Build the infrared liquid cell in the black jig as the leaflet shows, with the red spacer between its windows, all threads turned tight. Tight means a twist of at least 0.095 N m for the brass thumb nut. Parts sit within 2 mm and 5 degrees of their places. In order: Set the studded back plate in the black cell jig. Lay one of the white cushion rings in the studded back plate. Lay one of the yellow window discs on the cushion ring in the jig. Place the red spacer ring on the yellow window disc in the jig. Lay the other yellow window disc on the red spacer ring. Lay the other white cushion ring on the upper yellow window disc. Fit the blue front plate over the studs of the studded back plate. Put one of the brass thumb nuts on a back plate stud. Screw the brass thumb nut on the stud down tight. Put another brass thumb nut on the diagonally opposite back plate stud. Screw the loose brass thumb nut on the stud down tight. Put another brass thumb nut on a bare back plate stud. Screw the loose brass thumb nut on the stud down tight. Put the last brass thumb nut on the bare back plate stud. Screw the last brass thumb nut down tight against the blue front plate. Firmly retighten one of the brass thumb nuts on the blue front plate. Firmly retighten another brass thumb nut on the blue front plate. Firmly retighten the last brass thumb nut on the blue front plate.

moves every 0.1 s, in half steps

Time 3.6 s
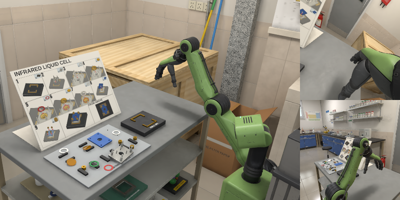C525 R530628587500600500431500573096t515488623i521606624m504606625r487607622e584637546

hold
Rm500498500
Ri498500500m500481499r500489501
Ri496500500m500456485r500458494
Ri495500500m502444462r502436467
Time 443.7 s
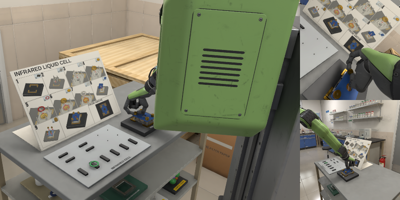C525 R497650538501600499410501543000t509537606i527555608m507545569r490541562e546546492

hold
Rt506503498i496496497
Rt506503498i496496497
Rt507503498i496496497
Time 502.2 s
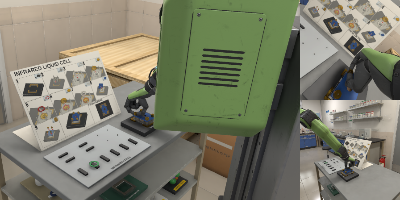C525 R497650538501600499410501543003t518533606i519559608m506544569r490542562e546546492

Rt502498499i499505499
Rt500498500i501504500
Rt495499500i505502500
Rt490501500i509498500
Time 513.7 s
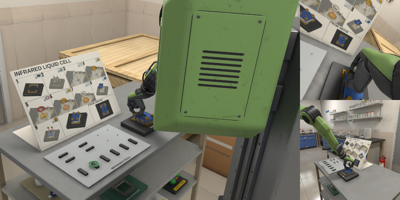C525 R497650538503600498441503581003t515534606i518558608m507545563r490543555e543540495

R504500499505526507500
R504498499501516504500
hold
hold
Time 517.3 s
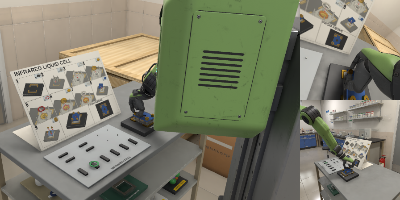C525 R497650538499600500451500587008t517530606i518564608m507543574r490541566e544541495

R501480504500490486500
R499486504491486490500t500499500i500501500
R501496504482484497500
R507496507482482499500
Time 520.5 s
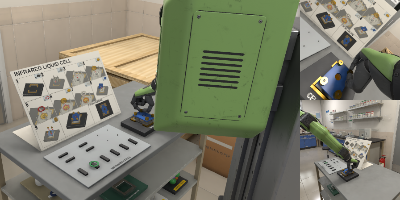C525 R503650546498600503411497545003t518533606i518558608m507544566r490541559e547551491

Ri502492496m500500497
Rt501507497
Rm500501498r500501499
hold
Rt501507496m500501499r500501499
hold
Rt501508496i501491495
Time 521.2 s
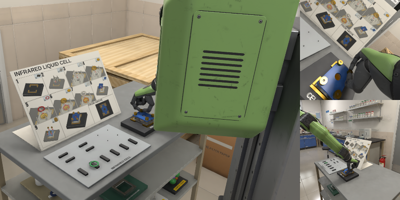C525 R503650546498600503411497545003t518533606i520558608m507545563r490543556e547551491

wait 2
Rt501506497i501496497m500500501r500500501
Rt500498500i500504500m500500502r500499502
Rt499498500i501505500m500500503r500499503
Rt496498500i503503500m500500503
Rt493500500i507500500r500500502
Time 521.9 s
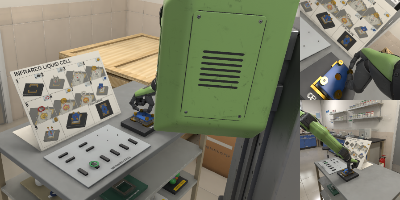C525 R503650546498600503411497545007t516532606i522563608m507545566r490542559e547551491

Rt491502500i508497500m500500502
Ri506496500r500500502
Rt499505499i500494499m500500502
Rt505509498i495490497
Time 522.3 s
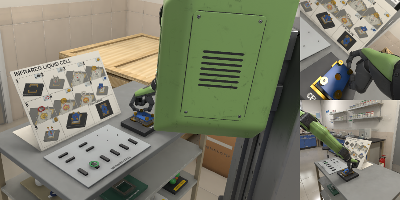C525 R503650546498600503411497545001t509535606i528557607m507545568r490542561e547551491

Rt507512496i493488495
Rt508509497i495491496
Rr500500501
Rt509508495i495491494m500500501
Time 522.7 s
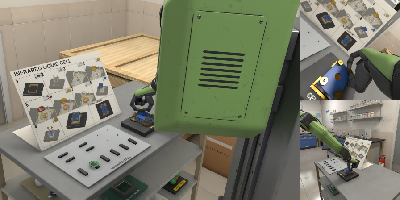C525 R503650546498600503411497545000t511536607i526556608m507545569r490542561e547550491

hold
Rt509509495
Rt509510494i497491494
hold
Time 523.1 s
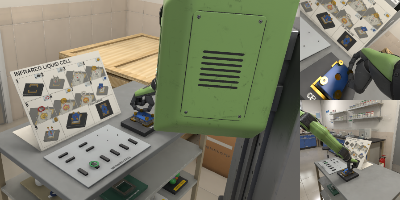C525 R503650546498600503411497545002t514534607i521558609m507545570r490542562e547550491

Rt508511494
Rt507511494
Rt504509495i500491494
Rt504503497i499497497
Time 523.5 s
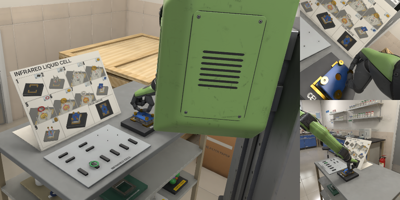C525 R503650546498600503411497545003t517534606i518558609m507545570r490542562e547551491

Rt505498499i499504499
Rt504497500i500505500
Rt502497500
Rt499499500i501502500
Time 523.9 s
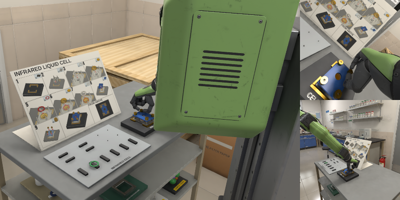C525 R503650546498600503411497545008t520531606i518563608m507545570r490542562e547551491

Rt498500500
Rt499500500i500501500
Rt500499500m500500501
Rt499498501i499501500m500499504r500499504
hold
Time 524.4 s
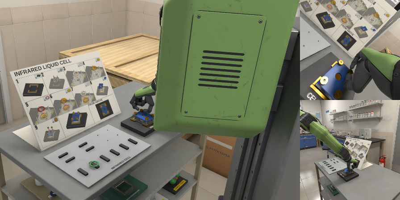C525 R503650546498600503411497545009t519530606i518564608m507544572r490541564e547551491

Rt499505501i500495500m500499503
Rt499505500r500499501
Ri500495500
Rt500498500i501495500
Rt500500498i500497498
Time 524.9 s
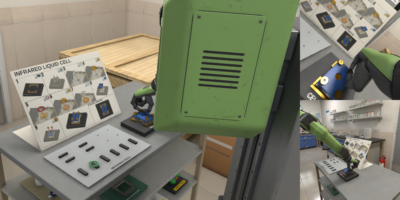C525 R503650546498600503411497545004t518532607i518559609m507543574r490540566e547551491

Rt501504497i501495497m500500498r500501498
Rt501509495i501493495m500500497r500500497
Rm500500497
Rt501509496i502491496m500500497r500500497
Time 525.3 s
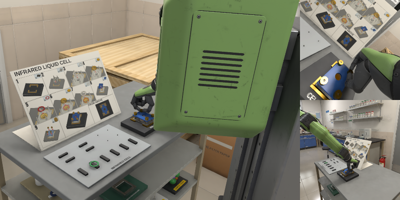C525 R503650546498600503411497545003t518533606i518558608m507544571r490540563e547551491

Rm500500497r500500497
Rm500500497
Rt501507497i501492496m500500497r500500497
Rt501508497m500500497
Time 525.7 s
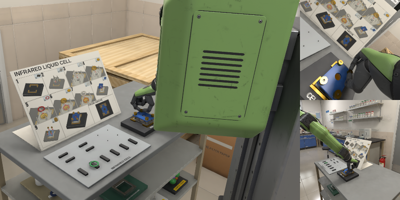C525 R503650546498600503411497545003t518533606i519558608m507544567r490540559e547551491

Rt501508496i501491495m500500497r500501497
Rm500500497
Rr500501498
Rt501507497i502492496m500501498r500501499
Rt501508496i502491495
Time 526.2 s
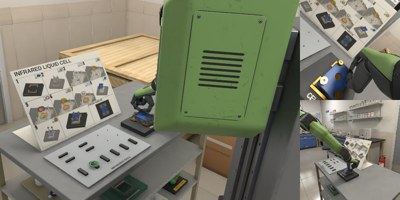C525 R503650546498600503411497545003t518533606i519558608m507544564r490542557e547551491

Rt501507497i501492496r500501499
Rt500506497i500493496
hold
Rt501507497
Rt501504498i501495497r500501500
R500500500t501503499i501496498
hold
Rr500500501
Rt501509496i501492496m500500501
Rt500501499i500502499m500500502
Rt500498500i500505500m500500503r500499502
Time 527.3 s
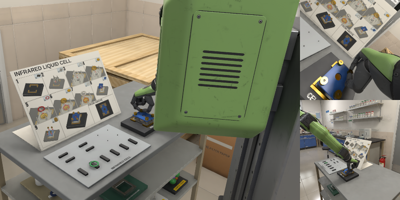C525 R503650546498600503411497545004t518533606i518559608m507545564r490543557e547551491

Rt498498500i503504500
Rt494499500i507501500m500500502r500499502
Rt490501500i509498500m500500502r500500502
Rt491502500i508497500
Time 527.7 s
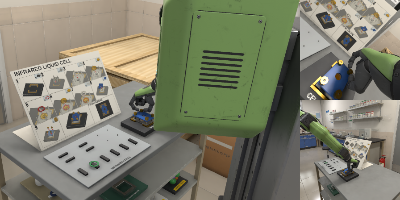C525 R503650546498600503411497545006t510532606i526561608m507545567r490542559e547551491

Rt496504500i503495500m500500502
Rt503508498i497491497r500500501
Rt507511496i493488495
Rt509509497
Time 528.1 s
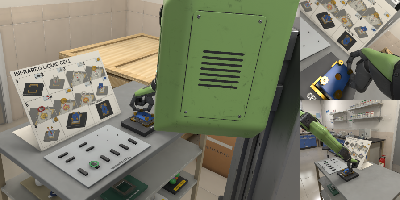C525 R503650546498600503411497545000t509537606i526556608m507545568r490542560e547551491

Rm500500501r500500501
hold
Rt509508495
Rt510508495i496491494
Ri495491494
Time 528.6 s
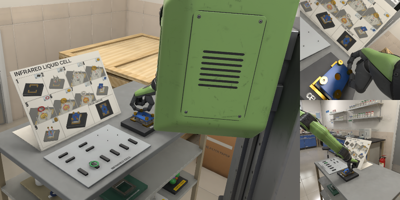C525 R503650546499600503411497545000t510536607i525557608m507545569r490542561e547550491

Rt510509495
Rt510509495
hold
Rt507498500i499501500
